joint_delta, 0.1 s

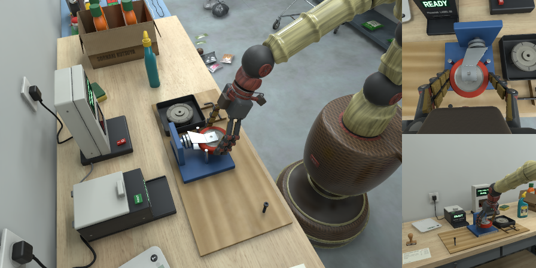R joints 0 1 28 87 1 39 0, 688 1 83, 42 0 -91, -1 -100 -1, 98. Torso joints 48. Camera 890 508 754, -19 -61 -77, -94 33 -3

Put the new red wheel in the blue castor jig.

R500509498491500498500491
